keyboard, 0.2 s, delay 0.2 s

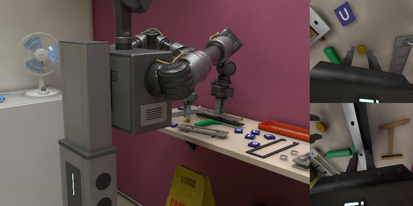R 304 417 1644, -14 98 -11, 77 18 62, 22. L 152 437 1644, 0 100 0, -17 0 99, 39. Base. Camera 468, 0 22 98, 100 0 0

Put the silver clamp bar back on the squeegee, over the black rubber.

R> f7 x6 L> f2
